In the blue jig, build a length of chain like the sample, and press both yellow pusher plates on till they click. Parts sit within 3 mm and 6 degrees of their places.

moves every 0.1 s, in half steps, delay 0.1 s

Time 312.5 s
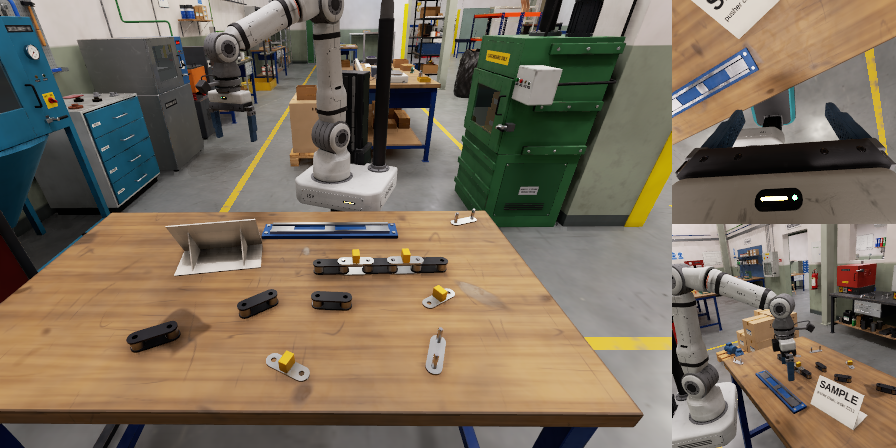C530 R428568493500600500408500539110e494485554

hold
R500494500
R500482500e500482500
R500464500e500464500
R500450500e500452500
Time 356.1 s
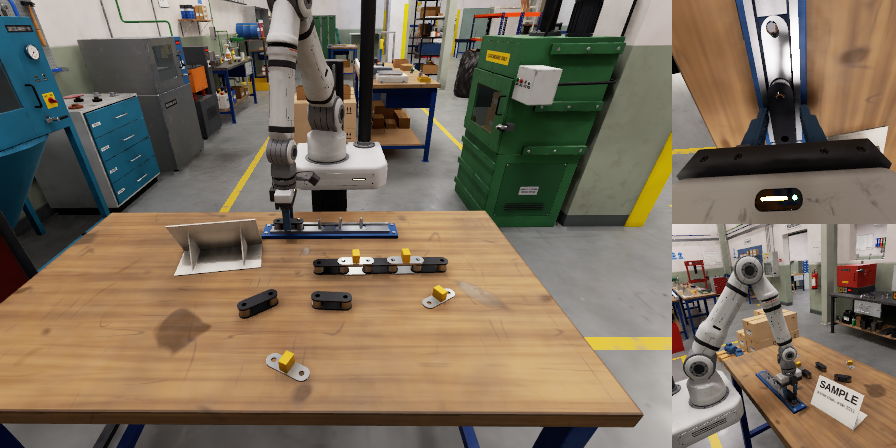C530 R464629470500600500497500400042e474483498

hold
hold
R500484500
R501468498500500500510
R498448485500496500500
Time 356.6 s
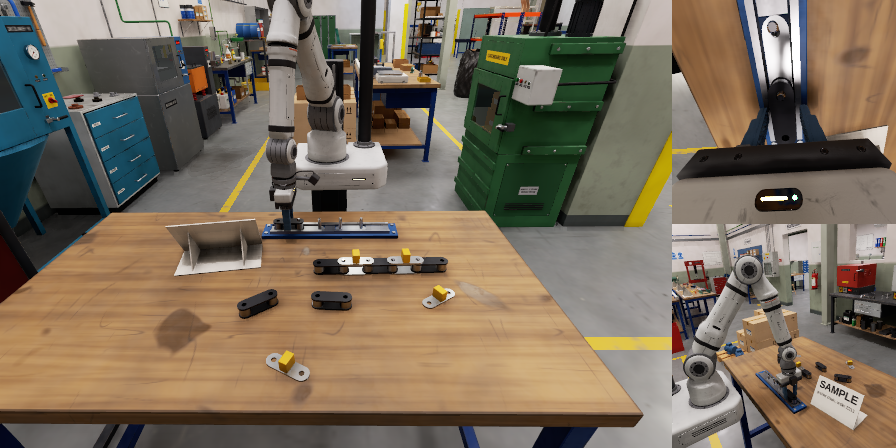C530 R464628470500600501497501400042e474482499

R496440463500490500500
R492448429500482500500
R489466403500478500500
R487484388500476500500
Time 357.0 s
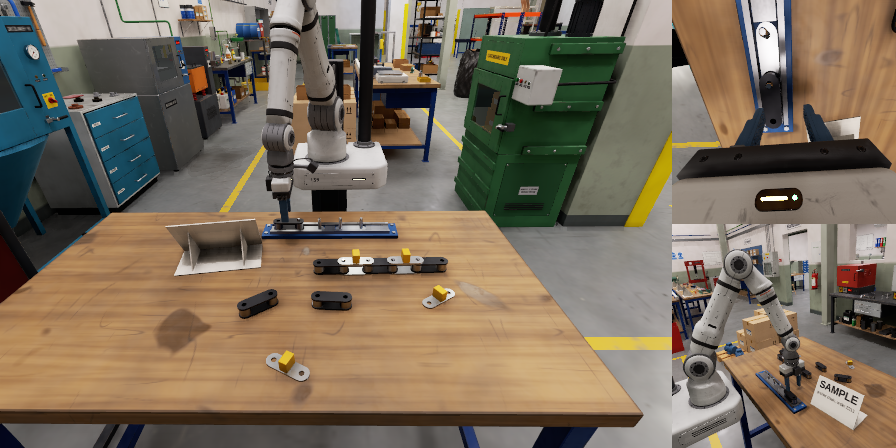C530 R463617463500600500503500400052e477477505

R486494383500474500500
R488498386498474499500
R488500386498474499500
R486500383498476499500
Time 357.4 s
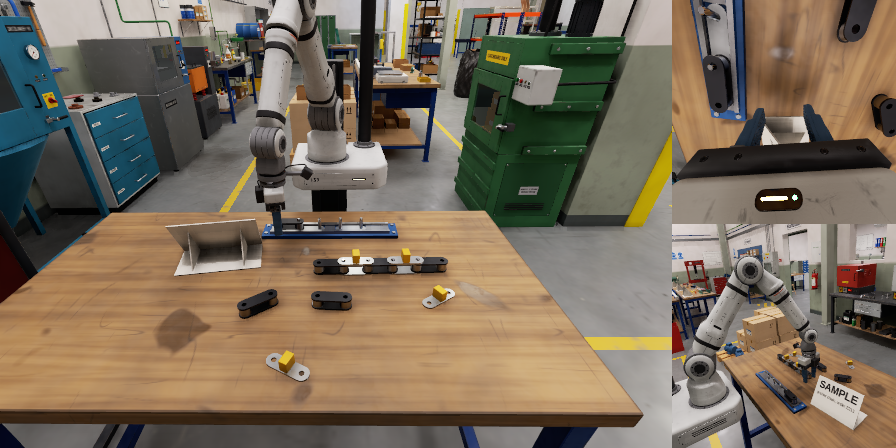C530 R461615440500600501521501402052e477484495

R486502383500476500500
R488504384500474500500
R488506386498474499500
R487512388498474499500
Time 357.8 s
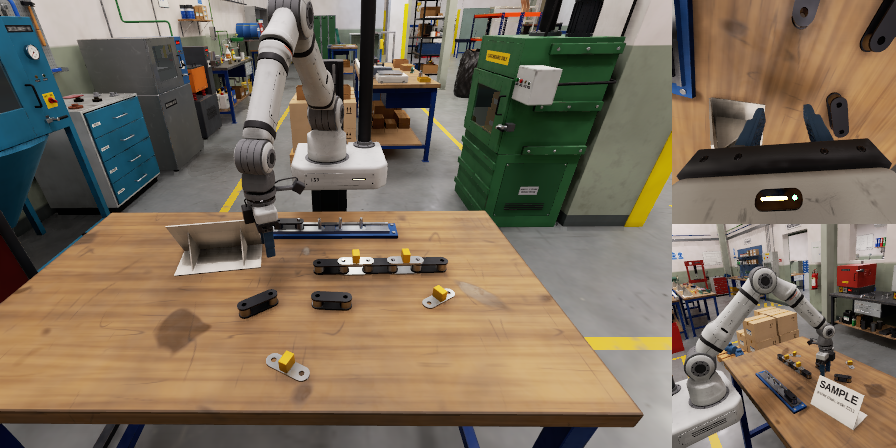C530 R458615416500600501538501408052e475495483

R488520392498476499500
R491534410498480499500
R492542433498484499500
R496538465499490502500
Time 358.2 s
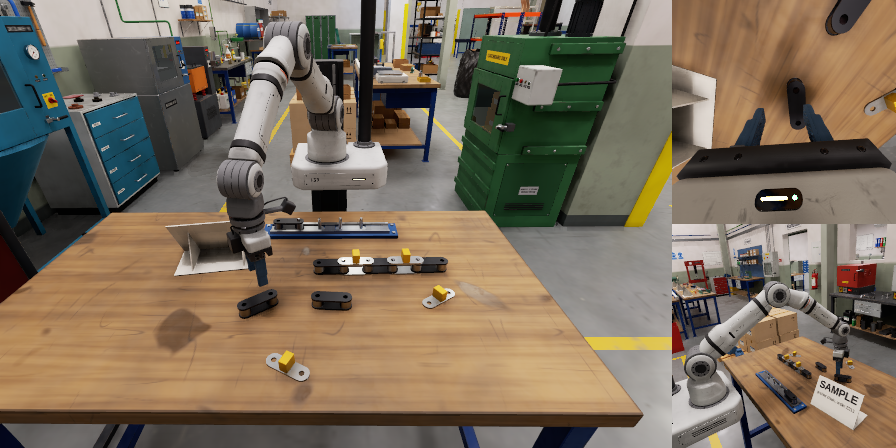C530 R455619395500600501553500415052e473510471

R498528485498494501500
R501514496
hold
hold
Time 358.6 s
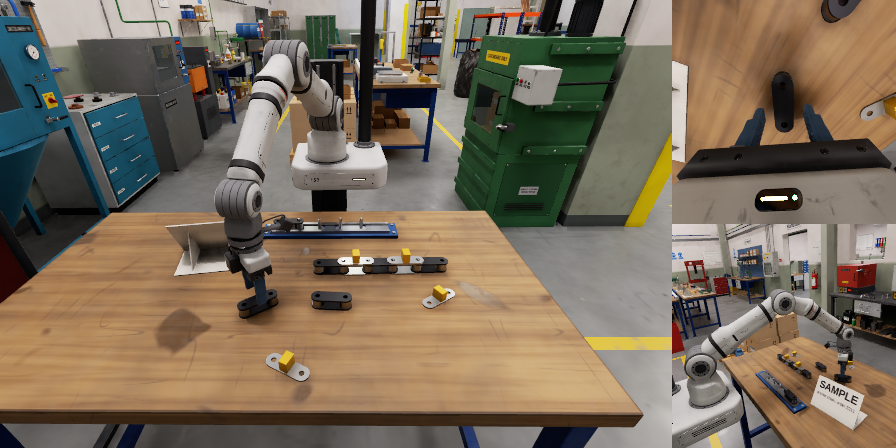C530 R455625390500600500557500418052e473517467

R499500502
hold
R499502502500502500500
R502508501500506500500
R504520501500508500494
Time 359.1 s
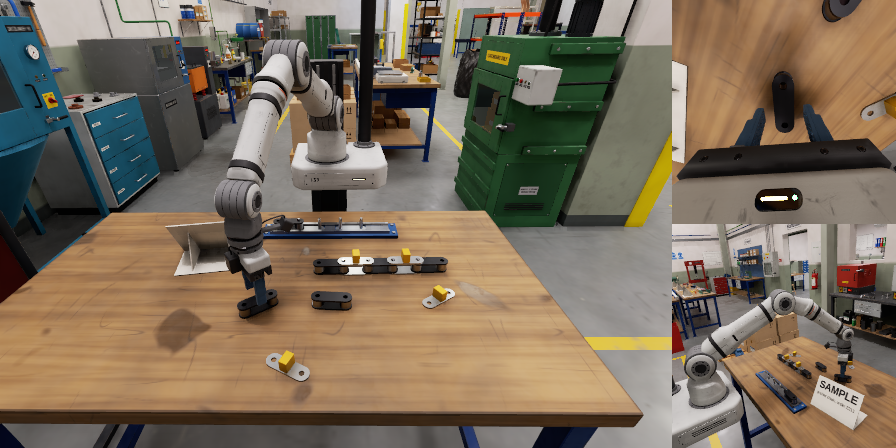C530 R455625390500600500557500418052e473517467

R502532501
R499534502500502500485
R499526502
R499514502
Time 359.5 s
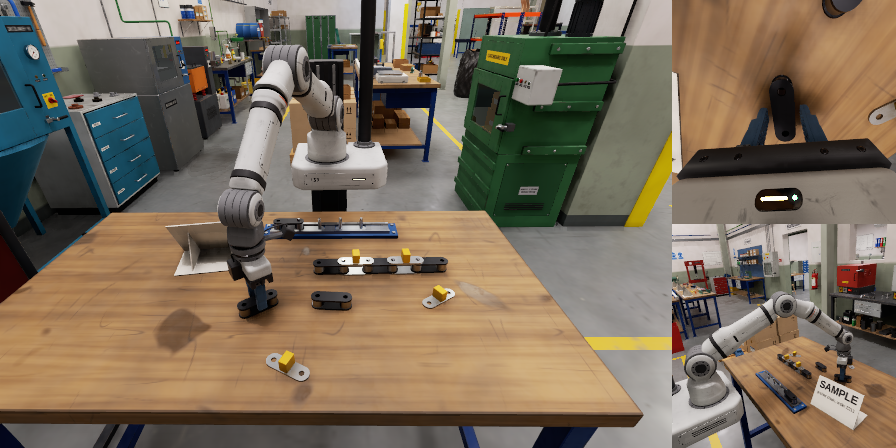C530 R455630390500600500554500416042e473520465

hold
hold
R500498500500502500463
hold
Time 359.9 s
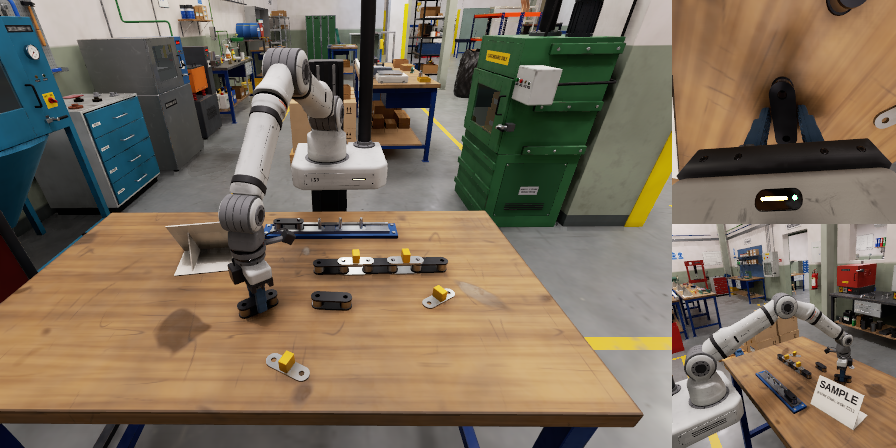C530 R455633390500600500554500416037e472521465

hold
hold
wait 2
R500484500
R501468502
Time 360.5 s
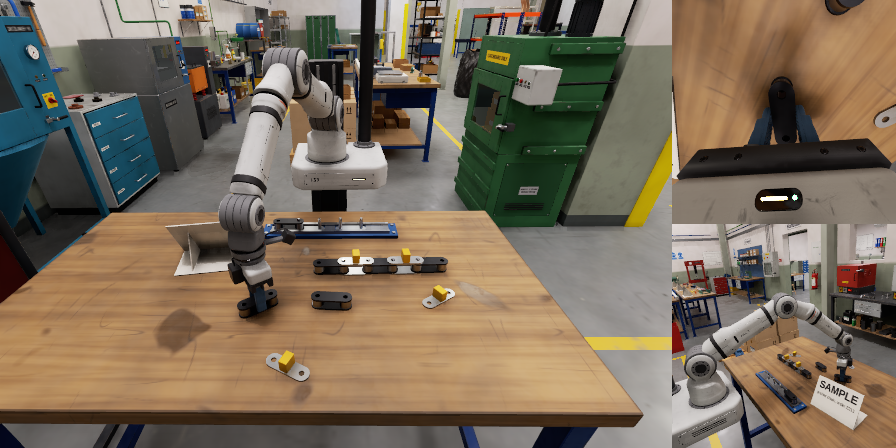C530 R455633390500600500553500415030e472521465

R505442510500504500500
R514426525500508500500
R524422547500512500500
R536434571500516500500
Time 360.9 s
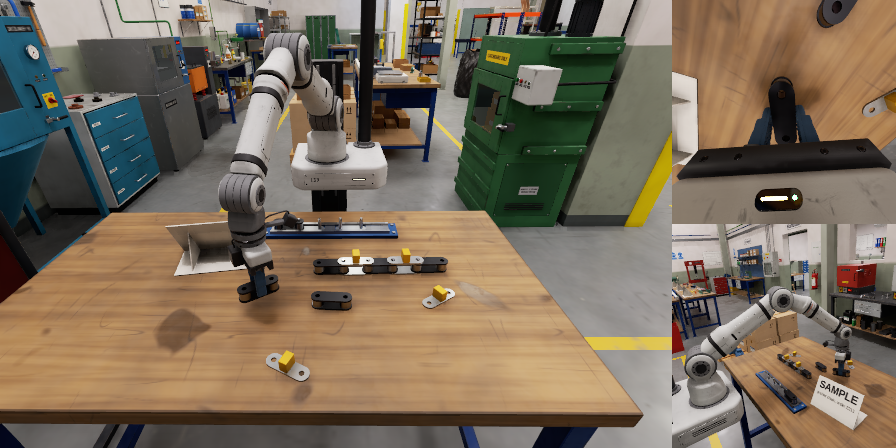C530 R456623392500600500551500414030e474514468

R544454590502518501500
R549470598502520501500
R550484600502520499500
R549492602501520498500
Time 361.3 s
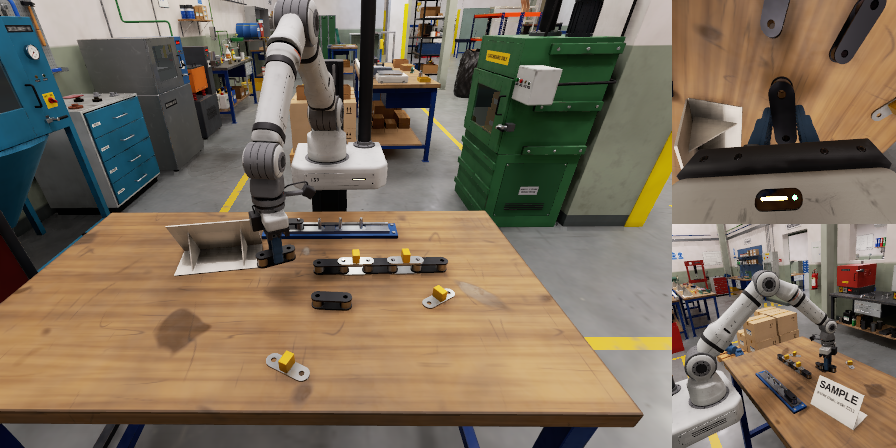C530 R466613411500600500538500408030e479497480

R549496602500520500500
R549498602500520500500
R552496601502520501500
R549498602502520501500
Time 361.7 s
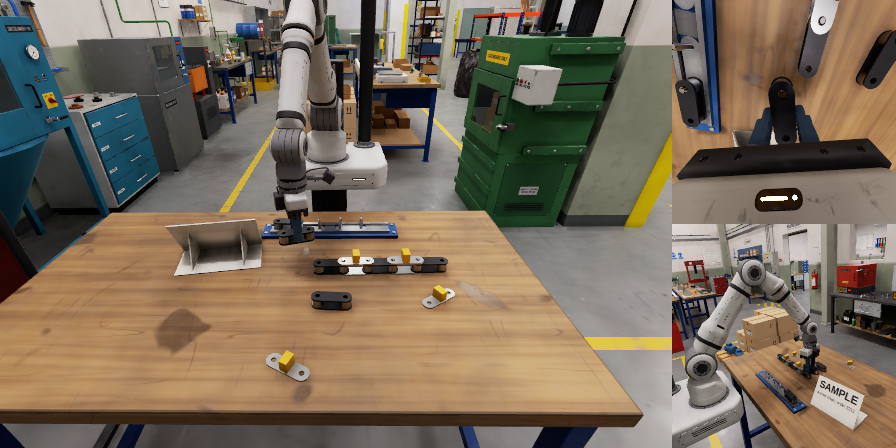C530 R475613429500600499527499404030e484486491

R549498602500518500500
R549498602501518498500
R550500600501520498500
R547504595502520501500
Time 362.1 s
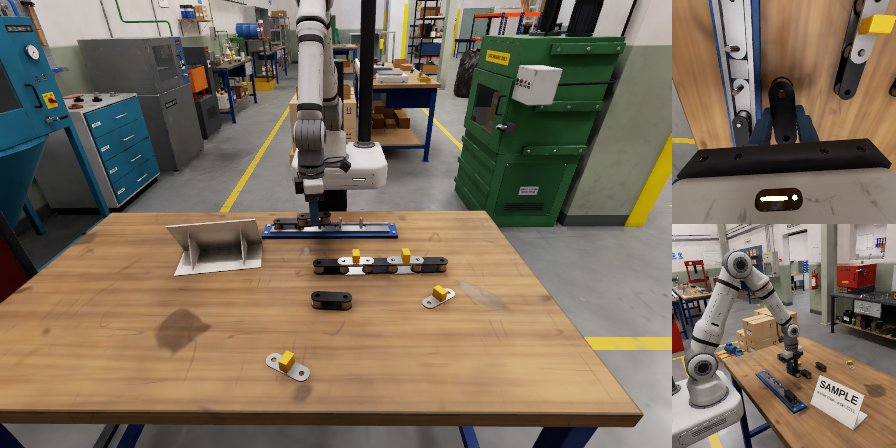C530 R486613452500600500512500401030e489478502

R542512583502516501500
R535516566501514498500
R521518544501510498500
R510514524
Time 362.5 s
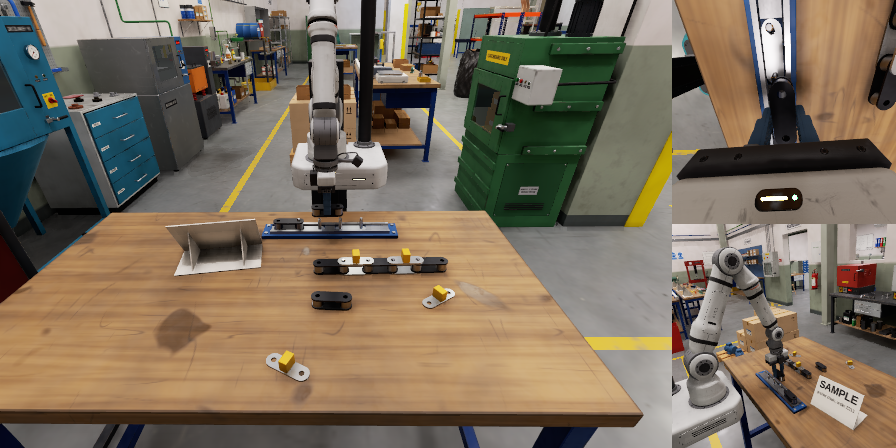C530 R494616468500600500500500400030e493474509

R504508507
hold
hold
hold
R500504500
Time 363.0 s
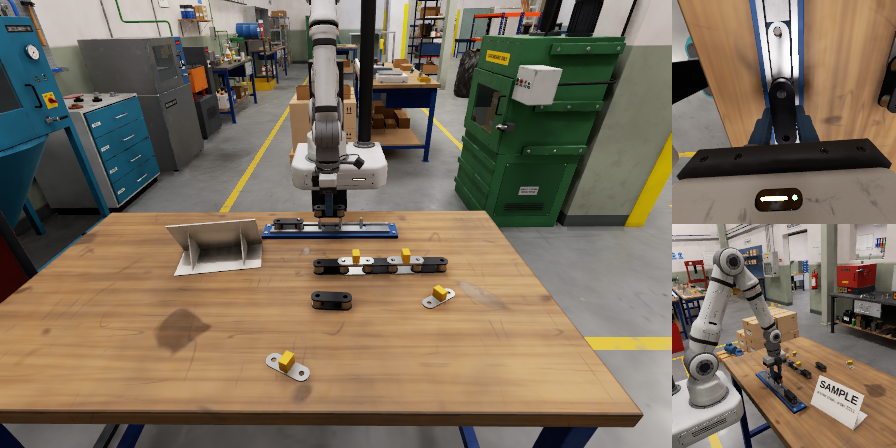C530 R495618469500600500499500400030e494475508

R502510501
R502514501
R500516500
R499524502
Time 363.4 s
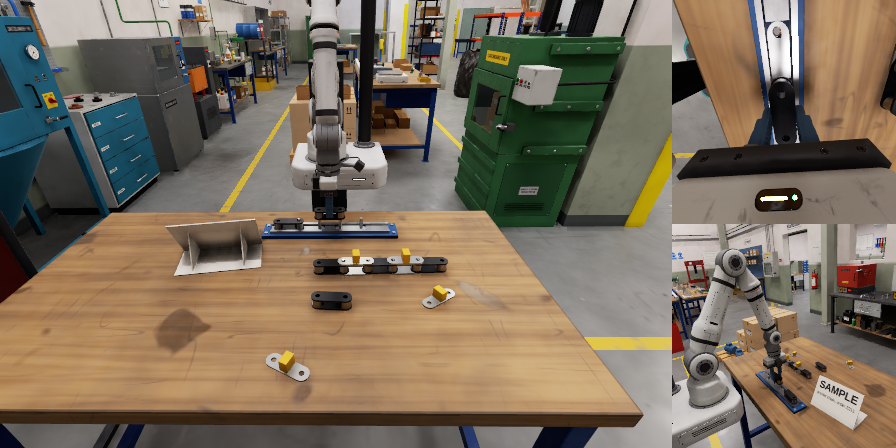C530 R495620469500600500499500400030e494476506

R500532500
R500536500499502502500
R500532500
R499522502
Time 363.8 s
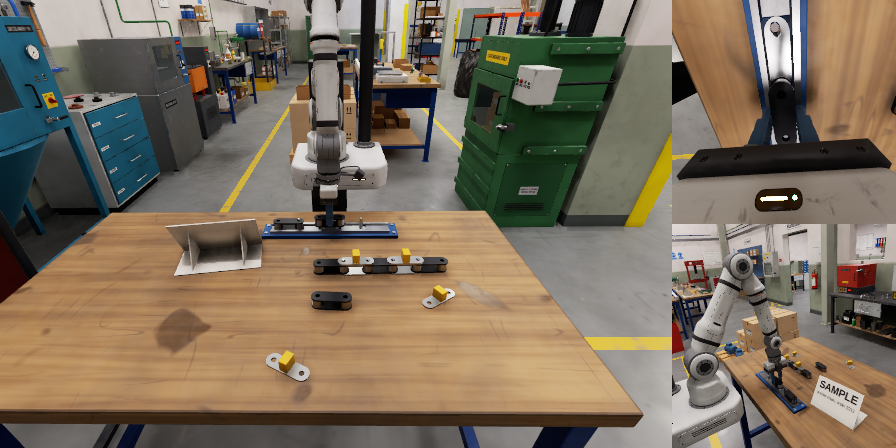C530 R495627469500600500498500400030e495479500

R499512502500500500512
hold
R500500500
hold
